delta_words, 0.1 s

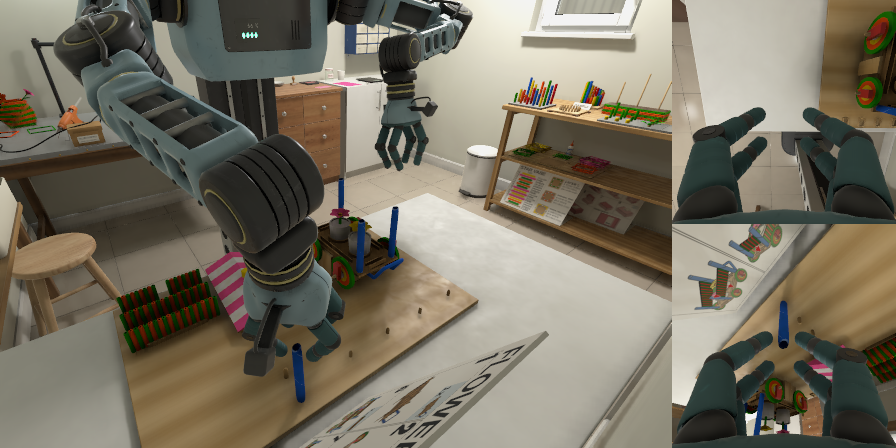R -44 319 281, 4 97 25, -99 0 16, 22, tips 19 -19 131, 19 19 131, -19 19 131, -19 -19 132. L 151 268 738, 10 99 -14, -81 0 -58, 38, tips 19 27 131, 19 -27 131, -19 -27 131, -19 27 131. Base. Camera 429, 0 51 86, 100 0 0

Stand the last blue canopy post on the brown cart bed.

R right 0 close 9t500505500i500496500m500495500r500506500 L right 0 tipaway 0t500499500i500500500m500501500r500500500 B500500500
